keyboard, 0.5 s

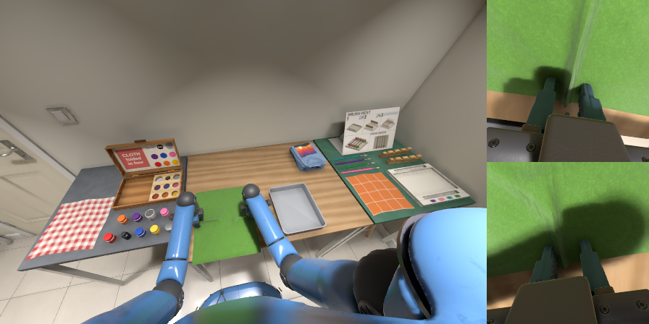R 33 831 382, 0 100 0, -18 0 98, 32. L -238 832 341, 0 100 0, 18 0 -98, 32. Base. Camera 845, 0 74 68, 100 0 0

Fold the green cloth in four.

R> x11 L> x12
